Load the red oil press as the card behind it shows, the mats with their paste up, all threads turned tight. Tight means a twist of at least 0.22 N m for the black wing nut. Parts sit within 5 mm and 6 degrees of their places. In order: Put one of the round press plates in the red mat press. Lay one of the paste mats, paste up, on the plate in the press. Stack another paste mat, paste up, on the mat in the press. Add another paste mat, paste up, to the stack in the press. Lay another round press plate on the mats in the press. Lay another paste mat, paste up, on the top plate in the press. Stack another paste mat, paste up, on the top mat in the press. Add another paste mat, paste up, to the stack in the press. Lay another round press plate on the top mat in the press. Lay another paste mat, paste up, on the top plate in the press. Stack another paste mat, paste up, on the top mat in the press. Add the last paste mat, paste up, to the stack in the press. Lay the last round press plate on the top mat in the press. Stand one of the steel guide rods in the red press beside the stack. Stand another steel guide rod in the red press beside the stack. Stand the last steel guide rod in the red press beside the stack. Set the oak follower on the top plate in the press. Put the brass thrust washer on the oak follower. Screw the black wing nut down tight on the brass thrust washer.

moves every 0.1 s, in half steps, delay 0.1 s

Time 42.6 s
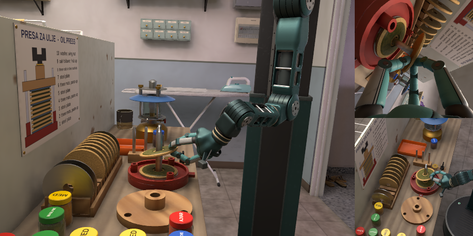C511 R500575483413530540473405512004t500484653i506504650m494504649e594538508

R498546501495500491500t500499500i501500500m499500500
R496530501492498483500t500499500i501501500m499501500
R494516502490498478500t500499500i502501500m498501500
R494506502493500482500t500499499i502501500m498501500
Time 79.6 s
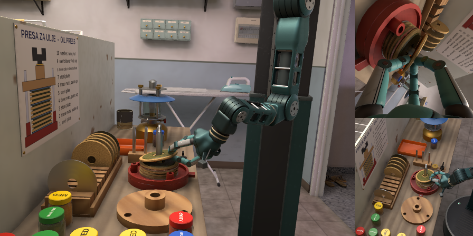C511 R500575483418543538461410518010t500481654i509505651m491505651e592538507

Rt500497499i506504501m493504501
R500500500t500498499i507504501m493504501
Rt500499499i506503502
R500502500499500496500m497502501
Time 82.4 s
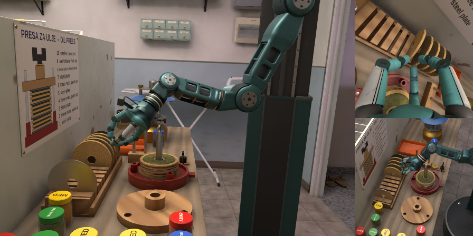C511 R452567481430571503499494600022t500481653i517510652m483510652e558531504

R491512502
hold
R500500500
hold
R496504501498498501500
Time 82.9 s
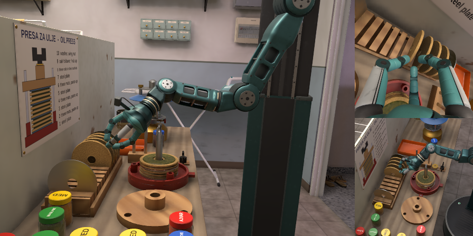C511 R451568482430571501501499600022t500481653i517510652m483510652e558530504

R484512503
R476520502496496501500t500505500i497498500m503498500
R472522500i496498500m504498500
R476522499t500505500
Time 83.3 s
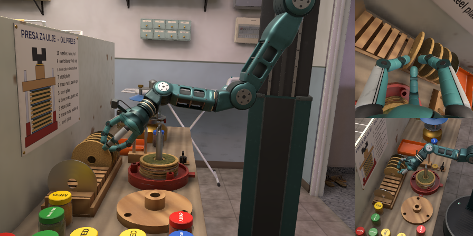C511 R447572482429571498499502600017t500484653i515509652m485509652e553528505

R486512498t500503500i496498500m504498500
Rt500500499i496498500m499500500
Rt500500499i496497500
Ri495497500
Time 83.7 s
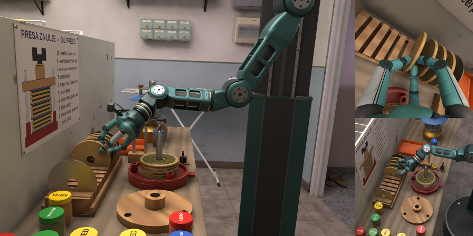C511 R445573481429570498499502600014t500483653i512507653m487508652e552527505

Rt500506498i495497497m505497498
Rt500512495i489494493m512493494
Rt500517492i484491488m519489489
Rt500517491i484491489m516490490
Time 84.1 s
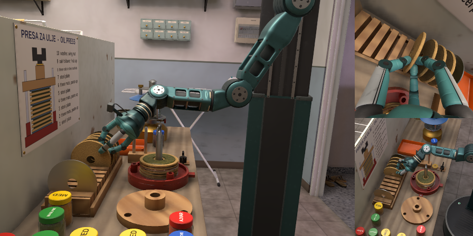C511 R445573482429571498499502600006t500484653i508505651m492505650e552527505

R500490500t500518491i487492491m512492493
R501470502t500517491i488493492m510493493
R501448502i489492492m510493493
R500432500504500502500i489492492m510492493
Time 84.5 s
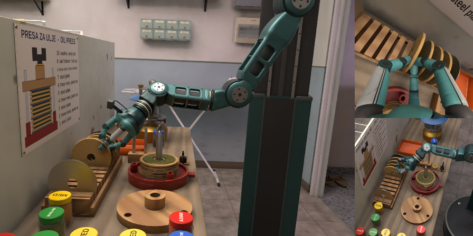C511 R445568482429571498499502600005t500484653i507504650m493504650e552528505

R506422498511498501500i489492492m509492493
R521414491522492502500i490492493m509492494
R542418485532490502500i486492490m513493491
R562430481537490504500
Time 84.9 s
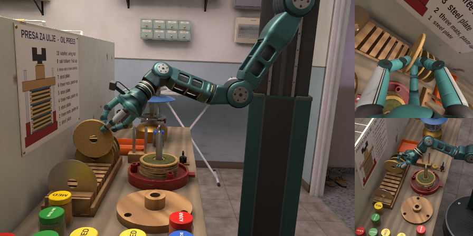C511 R451549480428569506494484599005t500484653i507504650m493504650e553528503

R573446482538490503500
R578460486538490503500
R575470491538492503500
R570482495537492504500
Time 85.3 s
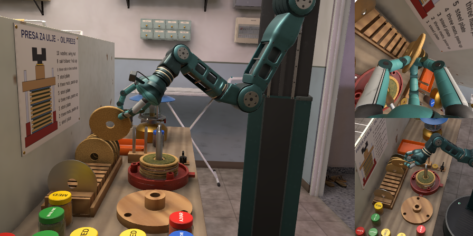C511 R466541478425564519488459590004t500484653i507504650m493504649e560531499

R564488497538490503500
R561494500538490503500
R555498502538490503500
R552502504537492504500
